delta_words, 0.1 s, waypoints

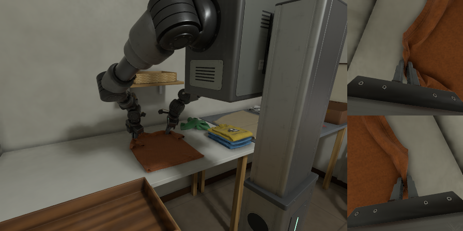R -41 453 1117, -30 90 31, -7 -34 94, 13. L -238 453 1017, -13 90 41, 72 37 -58, 10. Base. Camera 1234, 0 29 96, 100 0 0

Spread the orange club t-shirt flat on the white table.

R left 1 up 2 away 3 tipaway 0 open 8 L left 2 up 2 away 1 cw 1 open 9 B501500500
